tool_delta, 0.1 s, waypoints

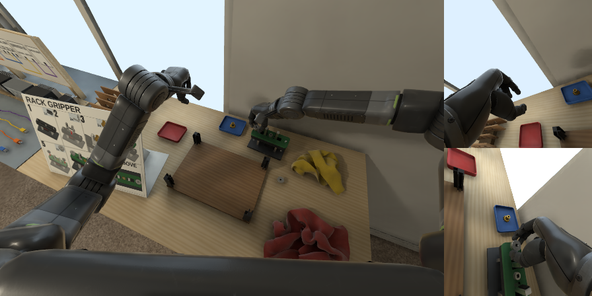R 140 526 457, 1 100 0, -49 1 87, 20, tips 16 30 124, 25 66 126, 7 64 126, -10 40 63, -21 39 57. L -111 367 456, 8 93 35, -14 36 -92, 13, tips 15 -27 124, 15 -66 125, 6 -44 74, -10 -40 66, -21 -39 60. Base. Head 2 55. Camera 624, 0 83 56, 100 0 0

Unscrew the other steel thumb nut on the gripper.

R501501500500501556506t500496500i500502500m500502500r500500500l500500500 L499500500501501499500t500500500i500499500m500500499l500500500 B500500500 E499498
